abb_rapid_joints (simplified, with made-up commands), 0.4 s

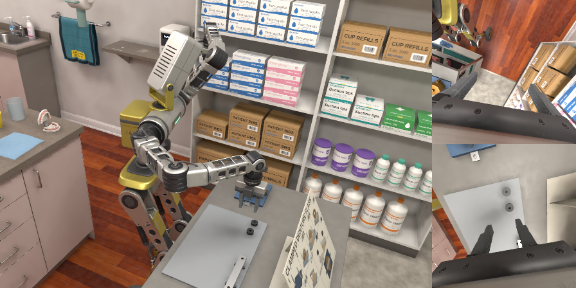R joints 100 50 -97 90 -83 90 -41, 489 -272 147, 0 0 -100, 99 -17 0, 48. L joints 141 -8 67 104 32 98 67, 131 465 402, 0 0 -100, 0 100 0, 110. Torso joints 421. Base. Camera 540 -1333 1052, -16 84 -52, 97 22 7
T_ROB_R: MoveAbsJ [100.5,50.3,-97.4,89.8,-83.3,90.4,-41.3], v10, fine, tool0;
T_ROB_R: g_MoveTo 48.2;
T_ROB_L: MoveAbsJ [141.3,-7.8,66.5,104.3,32.4,98.3,67.4], v10, fine, tool0;
T_ROB_L: g_MoveTo 110.0;
Set_torso [421.4];
Set_base [0.0,0.0,0.0];

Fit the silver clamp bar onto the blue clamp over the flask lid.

T_ROB_R: MoveAbsJ [99.4,59.0,-97.1,83.0,-85.4,91.7,-56.1], v300, fine, tool0;
